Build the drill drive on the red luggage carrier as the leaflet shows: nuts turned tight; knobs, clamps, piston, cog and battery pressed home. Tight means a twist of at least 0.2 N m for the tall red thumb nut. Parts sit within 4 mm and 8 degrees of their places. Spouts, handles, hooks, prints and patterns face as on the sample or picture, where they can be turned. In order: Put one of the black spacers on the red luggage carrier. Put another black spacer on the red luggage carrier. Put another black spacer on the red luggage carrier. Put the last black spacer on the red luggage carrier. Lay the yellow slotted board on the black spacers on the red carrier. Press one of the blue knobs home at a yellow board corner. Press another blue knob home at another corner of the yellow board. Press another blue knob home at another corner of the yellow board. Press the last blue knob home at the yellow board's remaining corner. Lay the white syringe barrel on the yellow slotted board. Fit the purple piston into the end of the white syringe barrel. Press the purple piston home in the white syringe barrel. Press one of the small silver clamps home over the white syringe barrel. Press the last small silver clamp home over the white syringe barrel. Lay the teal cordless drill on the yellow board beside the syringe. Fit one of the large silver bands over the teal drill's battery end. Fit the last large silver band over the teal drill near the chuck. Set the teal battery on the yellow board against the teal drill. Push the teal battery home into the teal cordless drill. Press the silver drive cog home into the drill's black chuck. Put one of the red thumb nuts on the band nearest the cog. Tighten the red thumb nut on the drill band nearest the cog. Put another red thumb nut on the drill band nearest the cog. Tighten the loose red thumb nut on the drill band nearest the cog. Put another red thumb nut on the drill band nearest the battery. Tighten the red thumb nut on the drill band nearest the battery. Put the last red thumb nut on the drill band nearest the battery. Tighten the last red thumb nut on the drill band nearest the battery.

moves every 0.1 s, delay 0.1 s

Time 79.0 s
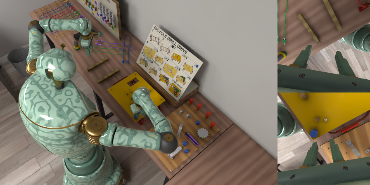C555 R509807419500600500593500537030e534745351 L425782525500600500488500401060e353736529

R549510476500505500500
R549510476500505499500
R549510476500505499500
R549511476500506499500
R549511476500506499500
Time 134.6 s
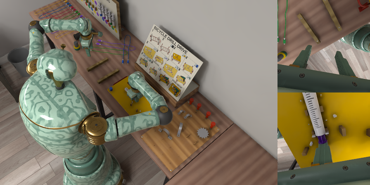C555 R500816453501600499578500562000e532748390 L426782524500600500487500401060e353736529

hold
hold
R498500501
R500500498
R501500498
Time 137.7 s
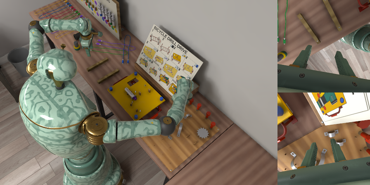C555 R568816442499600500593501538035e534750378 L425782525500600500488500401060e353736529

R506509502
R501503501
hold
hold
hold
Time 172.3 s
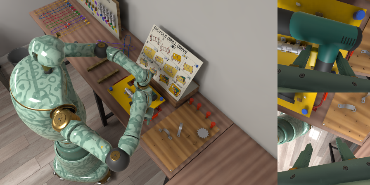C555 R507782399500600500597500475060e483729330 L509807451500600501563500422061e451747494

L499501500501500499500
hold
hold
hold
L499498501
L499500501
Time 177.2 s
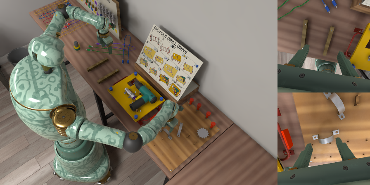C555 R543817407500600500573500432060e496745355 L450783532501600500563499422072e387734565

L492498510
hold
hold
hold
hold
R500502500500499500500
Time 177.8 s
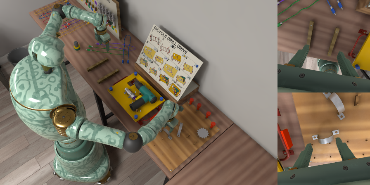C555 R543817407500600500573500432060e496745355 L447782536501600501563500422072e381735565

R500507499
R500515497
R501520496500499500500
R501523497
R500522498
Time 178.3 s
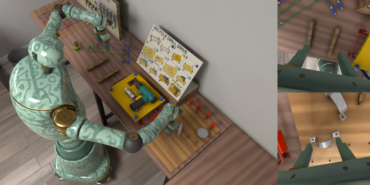C555 R544824406500600500574500433060e496748355 L447782536501600501563500422072e381735565

R500517499
R500510499
hold
R499500500
R499499500500499500482
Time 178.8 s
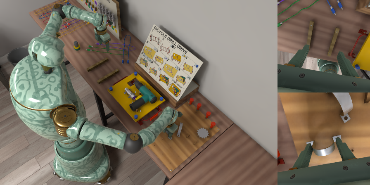C555 R544831406500600500574500433060e496752357 L447782536501600501563500422072e381735565

hold
hold
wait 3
R500491500
R499480501e501486497
R496465503501502500500
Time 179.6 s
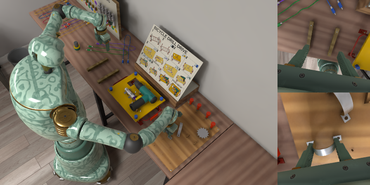C555 R544830406500600500575500434051e496752356 L447782536501600501563500422072e381735565

R490454507
R481452514500503500500 L499499500
R473459521499504501500
R466468527499504501500
R461475531500504501500
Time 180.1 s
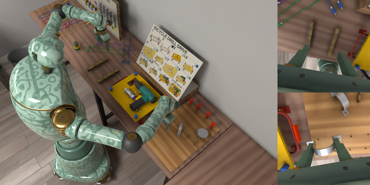C555 R537808411501600500572500430051e495739353 L447782536501600501563500422072e381735565

R458479532500504501500
R457481533500504501500
R457482534500504501500
R457482534500504501500
R457487533500503500500
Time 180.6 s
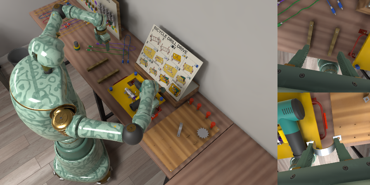C555 R515797428501600500566499425051e496730359 L447782536501600501563500422072e381735565

R460494531500503500500
R472504521
R486512510
R496510503501500501500
hold
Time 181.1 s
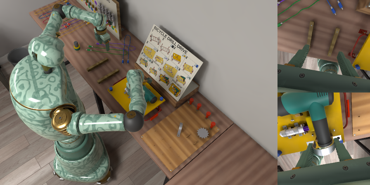C555 R499795441501600499563499422051e498727370 L447782536501600501563500422072e381735565

R500500500
R499500500
hold
R501504500
R502509500
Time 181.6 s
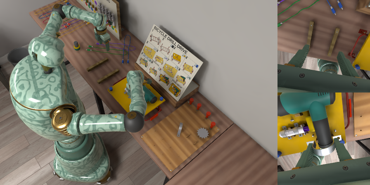C555 R499797442500600500563500422051e498727370 L447782536501600501563500422072e381735565

R501517501499500501500
R501522501
R501520500
R500513499500500500500
R499506499
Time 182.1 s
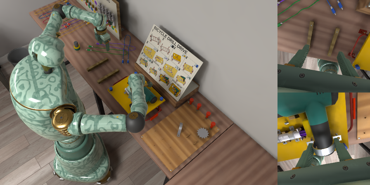C555 R500806442499600499563500422051e499733372 L447782536501600501563500422072e381735565

hold
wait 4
R500500500
hold
R500503500
R500505500
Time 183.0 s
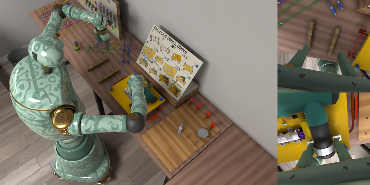C555 R500808442499600499563500422051e499734372 L447782536501600501563500422072e381735565

R500505500
R500505500
R499505500
R499505500
R500505500
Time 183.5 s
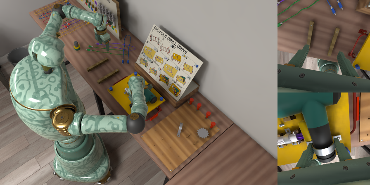C555 R500811442499600499563500422051e499736373 L447782536501600501563500422072e381735565

R500504499
R500502499
hold
hold
R500501499499500501510
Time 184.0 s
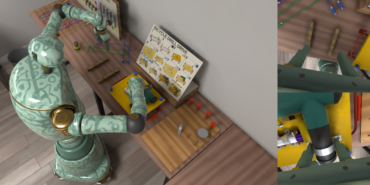C555 R500812442499600499563500422051e499737373 L447782536501600501563500422072e381735565

R499499500
R500498500500500500500
hold
hold
hold
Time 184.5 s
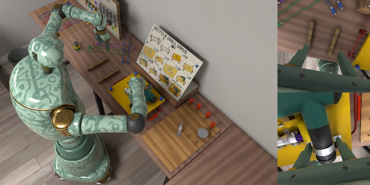C555 R500812442498600499563500422061e499737373 L447782536501600501563500422072e381735565

hold
R499500500
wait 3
R500491500
R502481499500501500500
R510471495500505499500
R520469490499510497500
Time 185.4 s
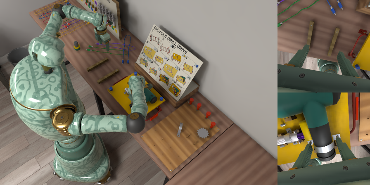C555 R500808442498600499562500422061e499734373 L447782536501600501563500422072e381735565

R531481485499514496500
R539497482499517496500
R543508481500519496500
R543512480500519495500
R542513480500518495500
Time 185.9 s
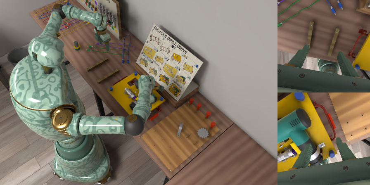C555 R517802434504600497539496408061e498730367 L447782536501600501563500422072e381735565

R542513481500519495500
R542514481501519494500e501507500
R542514481501519494500
R543513480501519494500
R543513480502519494500
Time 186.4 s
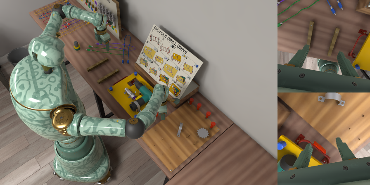C555 R540809424512599496505495400061e498734366 L447782536501600501563500422072e381735565

R541513482502518494500
R538512483502517494500
R530509487501513495500
R520506492501508496500
R510503496501504498500
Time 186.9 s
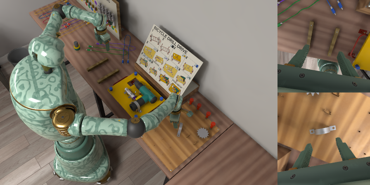C555 R561815414518598493473499404061e499741371 L447782536501600501563500422072e381735565

hold
hold
hold
R500503500
R501508500
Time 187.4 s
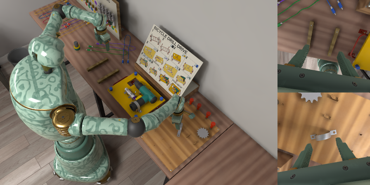C555 R563816413520598494470500405061e499742371 L447782536501600501563500422072e381735565

R503516500500500499500
R505522500
R506525499
R506523499
R504518499
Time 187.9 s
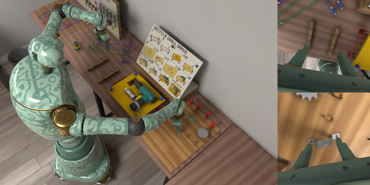C555 R565825413520598494469500405061e499749375 L447782536501600501563500422072e381735565

R502511499
R501504499
R500501500
hold
R499500500500500500482
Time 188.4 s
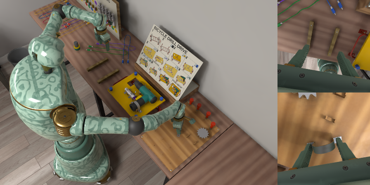C555 R567831413520598494470500405061e498753378 L447782536501600501563500422072e381735565

hold
hold
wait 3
R500489500
R500477500500501500500
R499462500500503500500e502474492
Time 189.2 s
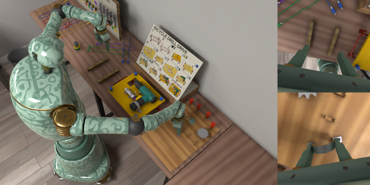C555 R567830413521598494470500405051e499752378 L447782536501600501563500422072e381735565

R498451500500505500500
R496445502500507501500
R492447507500508501500
R483454517500508501500
R473465527500509501500
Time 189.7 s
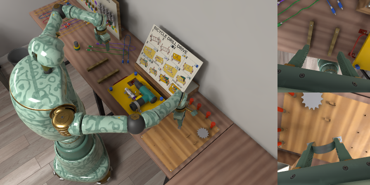C555 R565805414520598492460501408051e499737374 L447782536501600501563500422072e381734565

R466479534500509501500e498479511
R462491539500509501500e497482516
R461498540500508501500e497486520
R461500541500508500500
R461500540500509500500
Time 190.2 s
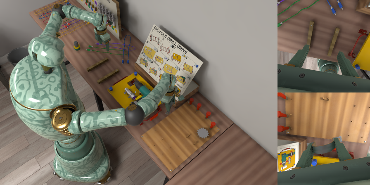C555 R548795432518598489446500416051e498726380 L447782536501600501563500422072e381735565

R461500540500509500500
R461500540500508500500
R461500540500508501500
R462500540500509500500
R462500540500509500500
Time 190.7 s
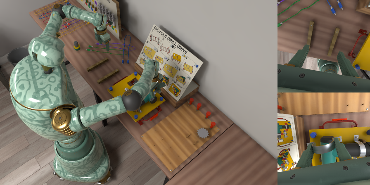C555 R527795454516598486433500426051e494722396 L447782536501600501563500422072e381735565

R462501539501508500500
R464502537501508500500
R472505529500506500500
R482507518500503500500
R492505508
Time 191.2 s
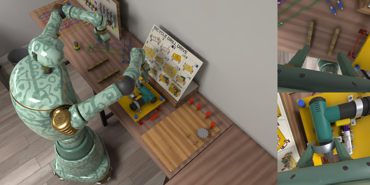C555 R508797474514598483423500436051e487722415 L447782536501600501563500422072e381735565

hold
hold
hold
R499503499
R499509499
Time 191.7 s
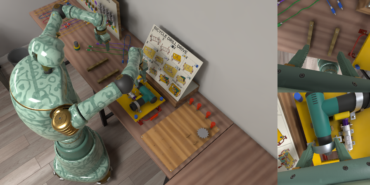C555 R506798476514598484422500437051e486723417 L447782536501600501563500422072e381735565

R499516498501500500500
R499520499
R500517499
R500512499
R500505500
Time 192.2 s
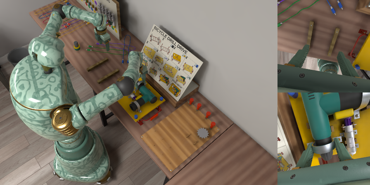C555 R506806476513598484422501437051e487728417 L447782536501600501563500422072e381735565

hold
hold
hold
R499501499
R499502499
R500503500
